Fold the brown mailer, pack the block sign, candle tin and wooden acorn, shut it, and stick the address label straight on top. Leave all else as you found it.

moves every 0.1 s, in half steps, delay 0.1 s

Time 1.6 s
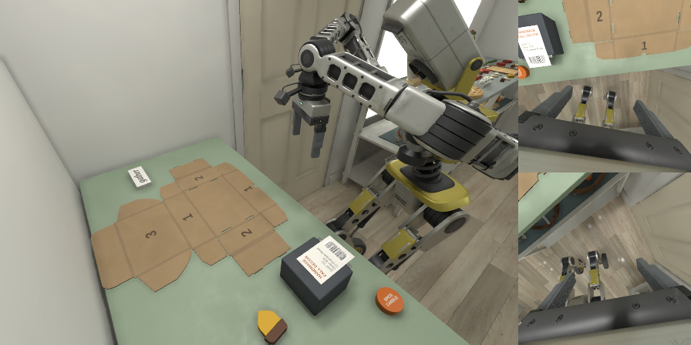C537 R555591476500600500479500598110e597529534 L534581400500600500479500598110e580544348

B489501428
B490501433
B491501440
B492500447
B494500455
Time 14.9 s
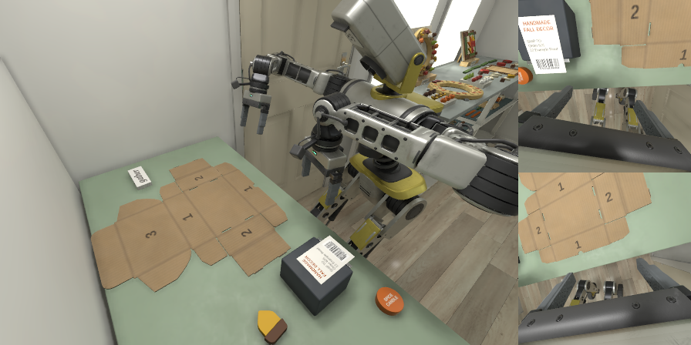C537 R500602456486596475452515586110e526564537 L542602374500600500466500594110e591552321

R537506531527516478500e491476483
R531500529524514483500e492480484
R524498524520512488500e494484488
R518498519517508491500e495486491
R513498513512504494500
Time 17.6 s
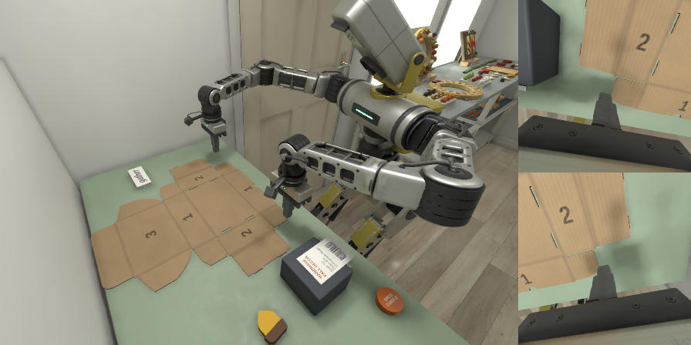C537 R463626457500600500442500581000e510567511 L524626372500600500441500581000e579563325

hold
R500540497500498500500 L499540502e492512504
R500578497 L498578503e485530506
R500572497500500500500 L498570503e485532506
R501540496 L496540505e492516504
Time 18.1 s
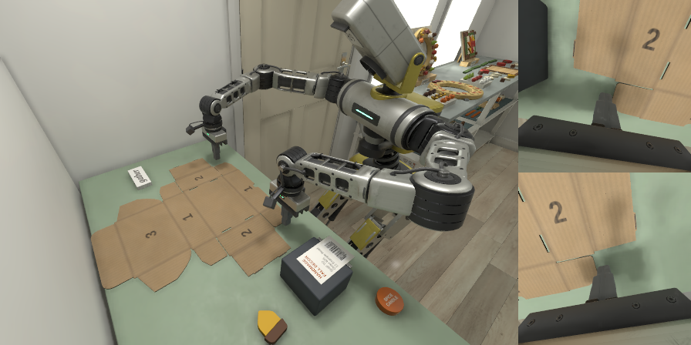C537 R463637456500600500441500581000e510571511 L524637372500600500441500581000e577566325

R509516489 L491518511e488506509
R514504485 L486504517
R510494487 L489494514
R506488492 L495488509
R511490493 L501490511
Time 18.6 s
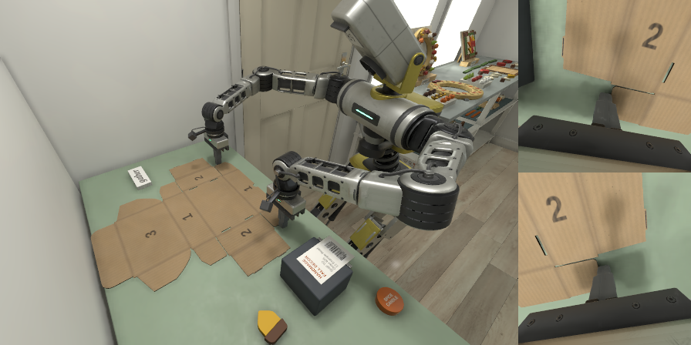C537 R464639455499600501442499581000e509572510 L522639374501600499441501581000e574568327

R517496498 L506494515
R529498505 L515496519
R540498511497500498500 L524496524502502501500
R553498516497504498500 L530498523503506502500
R565500520497508498500 L533498523503508502500
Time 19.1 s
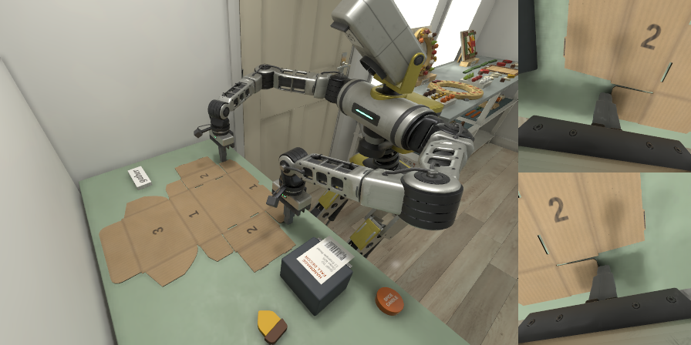C537 R472638459499600501443498582000e512572517 L529639378501600499443502582000e575567326

R576500523497510498500e527496554 L534498519503512502500
R582498526497512498500e531490555 L530496516503514502500
R584498522497514498500 L526496512503516502500
R582500518497516498500 L521498509503518502500
R575500515497516498500 L513498505503518502500
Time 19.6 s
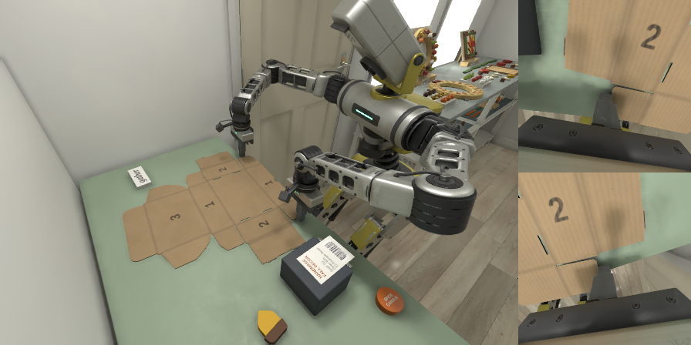C537 R492638467498600501455498589000e520571532 L537638379501600498454502589000e579567324

R565498508497514498500 L506498502503516502500
R550498501497514498500 L497498498503514502500
R536498493497512498500 L491498495503514502500
R525500491497508498500 L490498497504510501500
R516498489 L492496501504506501500
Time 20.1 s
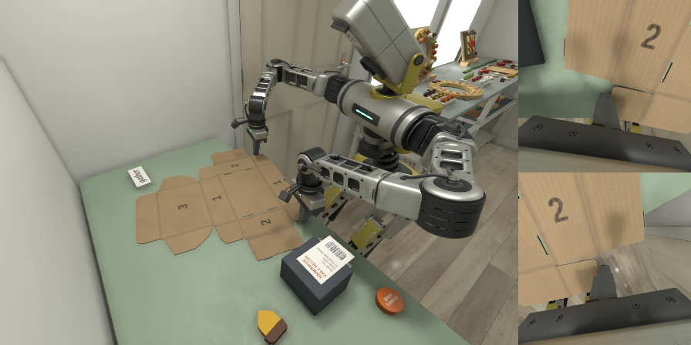C537 R503638470499600502466498594000e524572537 L538638377501600498465502594000e581567323

R509486489 L494486508e500490500
R507474488497500498500 L493474512e499484502
R507470485 L495468516e500480503
R508470481 L492468519e495486506
R508470476 L492470524e491488508
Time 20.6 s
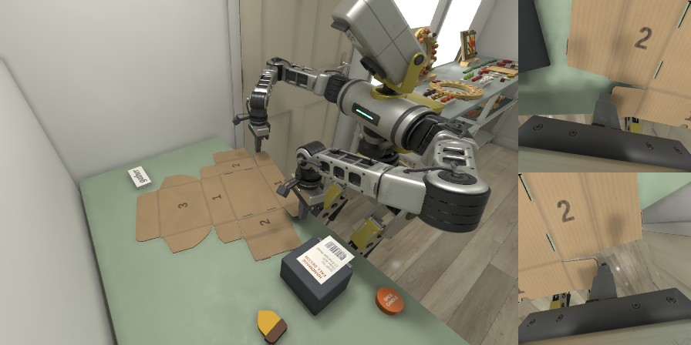C537 R504632468499600502467498594000e524570536 L537632378501600498466502594000e580564324

R509474479494500498500 L493476522506502505500
R499498502482500494500 L501498498517502508500
R490524525473498489500 L510522475528500509500
R491542528469500488500 L509542472530500511500
R496550512469500488500 L505550487531500512500
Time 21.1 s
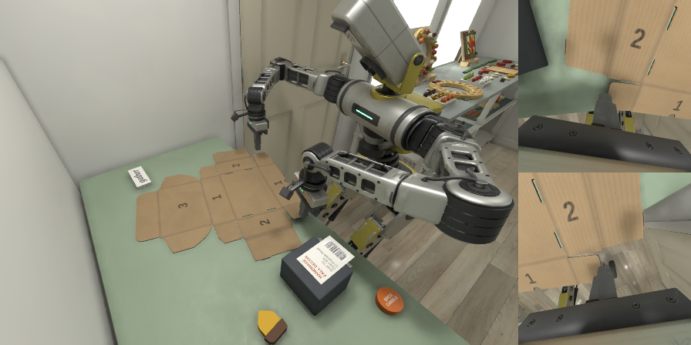C537 R503634470505599485467516593000e531573544 L537634376495599515467484593000e591568317

R502536491470500489500 L498536509531500512500
R507508478472500491500 L490510523527500511500
R510482475481500495500 L490482525518500506500
R511468473490500497500 L491466528510500503500
R514466463 L488464539e474482510
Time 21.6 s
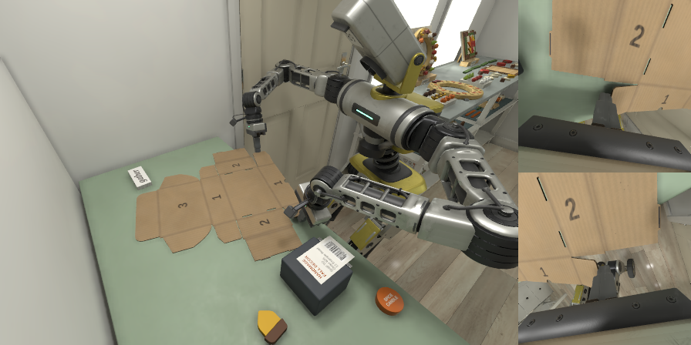C537 R505635467512593465469537588000e535575547 L536634379487593534468464588000e597573314

R517470455 L484470546e463480515
R516472454 L483474545e462480516
R518474454e471488472 L483474548e461484518
R519486449e469486471 L482486552
R519498446e465488460 L481498554
